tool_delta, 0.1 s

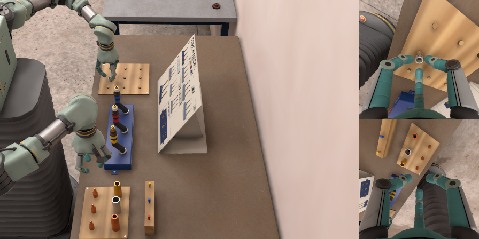R -233 1116 877, 0 100 0, -100 0 -3, 34, tips 0 -26 147, 22 13 146, -22 13 146. L -264 1332 1551, 0 100 0, 50 0 86, 29, tips 0 22 147, 19 -11 147, -20 -11 147. Base. Camera 1375, 2 72 69, 100 -3 0

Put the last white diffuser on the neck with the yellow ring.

R500500500t500500500i500500500m500501500 L500500518500500499501i500501499m500500500 B500500500
